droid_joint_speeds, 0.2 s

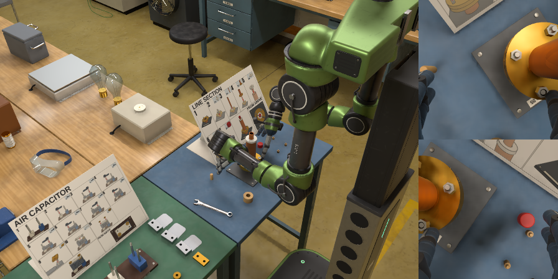R joints -5 -6 98 42 -101 53, 425 -94 952, 23 20 -95, 64 -76 0, 126, tips 0 -72 147, 12 74 146, -12 74 147. L joints -5 -6 98 43 -101 53, 424 90 953, 23 -20 -95, -64 -77 1, 126, tips 0 80 143, 12 -74 147, -12 -74 146. Torso joints 830. Base. Camera -355 1051 2200, 52 -54 -66, -74 -67 -4

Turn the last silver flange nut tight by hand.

[-0.08, 0.01, -0.02, 0.01, 0.06, 0.05, 0.00, 0.000, 0.000, 0.000, 0.000, 0.000, 0.000, 0.000, 0.000, 0.000, 0.08, 0.04, -0.04, -0.01, -0.06, -0.06, 0.03, 0.000, -0.013, 0.005, 0.000, 0.000, 0.000, 0.000, 0.000, 0.000, 0.000, 0.000, 0.000, 0.00]
